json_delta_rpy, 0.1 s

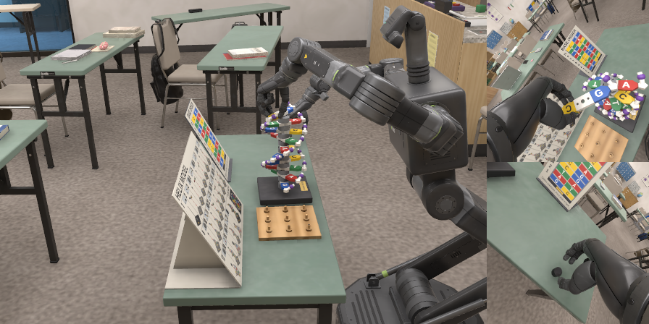R 387 -440 60, -1 0 -100, 98 21 -1, 38, tips 15 20 124, 24 73 125, 6 73 125, -10 40 66, -21 39 59. L 494 73 320, -2 -2 -100, -85 53 0, 21, tips 15 -28 124, 24 -63 126, 6 -64 125, -10 -43 56, -22 -42 51. Base. Camera 553 1537 821, 2 -91 -41, -100 -1 -3

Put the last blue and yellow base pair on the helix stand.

{"left": {"position": {"x": -2.9, "y": -20.5, "z": 5.3}, "rotation": {"roll": 0.2, "pitch": 0.4, "yaw": -0.3}, "grip": 0.06}}
